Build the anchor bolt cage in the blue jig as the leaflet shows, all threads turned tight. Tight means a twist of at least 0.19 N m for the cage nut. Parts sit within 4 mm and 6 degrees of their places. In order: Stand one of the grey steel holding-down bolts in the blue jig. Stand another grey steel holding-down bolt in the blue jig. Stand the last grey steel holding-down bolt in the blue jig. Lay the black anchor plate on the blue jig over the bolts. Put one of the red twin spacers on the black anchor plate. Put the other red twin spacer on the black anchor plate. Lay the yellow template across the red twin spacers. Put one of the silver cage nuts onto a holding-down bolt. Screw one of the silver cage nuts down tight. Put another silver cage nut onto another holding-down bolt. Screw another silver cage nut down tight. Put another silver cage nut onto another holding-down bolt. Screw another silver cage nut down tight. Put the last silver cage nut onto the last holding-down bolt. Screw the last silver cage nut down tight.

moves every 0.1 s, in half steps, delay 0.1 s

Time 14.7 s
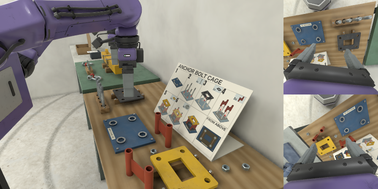C526 R488561386500600500494500600094e428514328 L466563475500600500494500600094e388519505

hold
R500494500 L500494500
R500480500e500482500 L500480500e500482500
R500460500e500462500 L500460500e500462500
R500444500e500446500 L500444498e500446500
R498438498e500440500 L498438498e500440500
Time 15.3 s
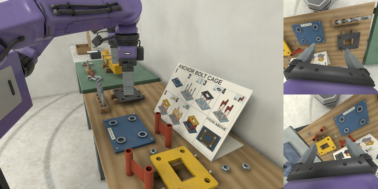C526 R488557386500600500494500600094e428510328 L466559475500600500494500600094e388515504

R498444498e500442498 L498444498e500442500
R500458500e500454498 L500458500e500454502
hold
hold
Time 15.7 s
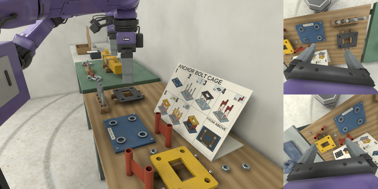C526 R488549386500600500494500600094e428502328 L466551475500600500494500600094e388507505

hold
hold
hold
hold
B504500492
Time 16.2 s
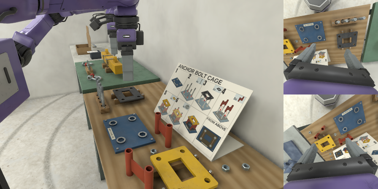C526 R488548386500600500494500600094e428501328 L466550475500600500494500600094e388507505

B512500477
R504502496 L504500498 B521499458
L510502494 B528499443
R510506490 B532498434
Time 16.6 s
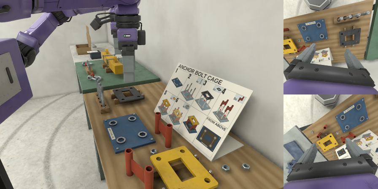C526 R492548375500600500502500600094e429501320 L478550466501600500502500600094e407507500

L506500492 B534498431
B534498432
R494496500 B530498441
B523499453
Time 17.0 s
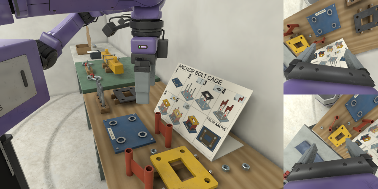C526 R503548346500600500522500598094e428501305 L506550438500600500521500598094e442507486

L496500502 B515499470
R494496506 L494498506
R494496508 L492498510 B502500505
B501500519
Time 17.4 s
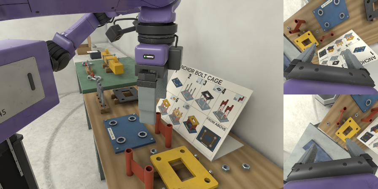C526 R505549334500600501529500596094e428501301 L515550426500600500528500596094e451507481

R498498506 B504500531
R504502504 L502502502 B506500542
R506502502 L504502500 B507500553
L500500502 B508500562
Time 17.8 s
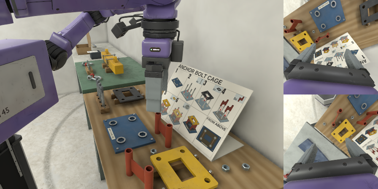C526 R510548348500600500519500598094e439501308 L511550440500600500519500598094e441507489

Re504506498 B510500569
B511500575
R500500502 L500500502 B511500580
B511501583
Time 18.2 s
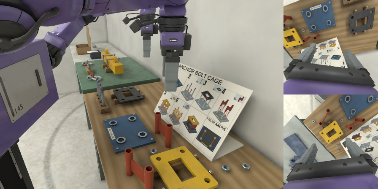C526 R518548375500600500499500600094e458502322 L500550466500600500499500600094e421507500

B511501583
B511501581
B510501577
B510501572
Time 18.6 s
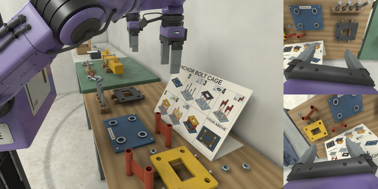C526 R521548409500600500476500597094e474502343 L483550492500600500476500597094e398507507

B509500565
B508500556
B506500546
R500498496 B505500535
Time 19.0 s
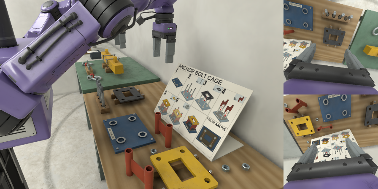C526 R517548434500600500459500591094e483502359 L465550509500600500459500591094e380507509

L500498496 B503500523
L502498496 B502500511
R502500494e496494498 L504498496
hold
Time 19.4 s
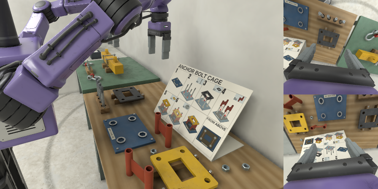C526 R515548442500600500454500589094e485502364 L458550514500600500453500588094e375507509

L502500498
hold
hold
hold
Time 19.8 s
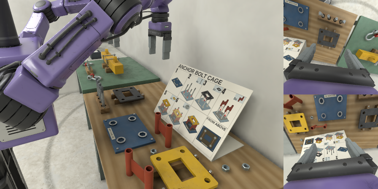C526 R515548441500600500454500589094e484501363 L459550514500600500453500588094e376507509

hold
R509512472500528500500 L493518484500514500460
R517526443500558500500 L484540469500532500460
R527546403500598500500 L473570447500554500460
